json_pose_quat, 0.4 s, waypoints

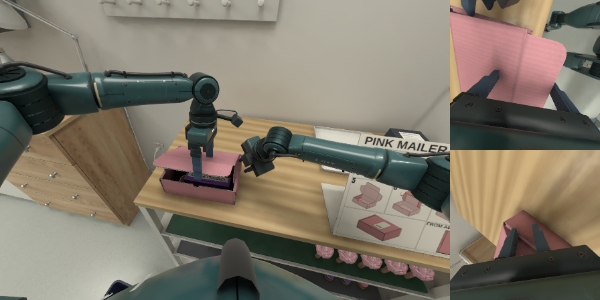R 537 -45 940, 41 31 -86, -73 -45 -51, 31. L 455 81 1028, -21 3 -98, -97 14 21, 102. Base. Head 3 43. Camera 108 4 1404, 73 4 -68, 5 -100 0
{"right": {"position": [0.537, -0.045, 0.940], "rotation": [0.242, -0.846, 0.463, -0.109], "gripper": 0.031}, "left": {"position": [0.455, 0.081, 1.028], "rotation": [0.071, 0.649, -0.753, -0.081], "gripper": 0.102}, "base": [0.000, 0.000, 0.000], "head": [0.050, 0.750]}

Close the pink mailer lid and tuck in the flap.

{"right": {"position": [0.535, -0.045, 0.926], "rotation": [0.226, -0.851, 0.462, -0.103], "gripper": 0.030}, "left": {"position": [0.466, 0.079, 1.002], "rotation": [-0.045, 0.654, -0.753, 0.056], "gripper": 0.100}, "head": [0.047, 0.750]}
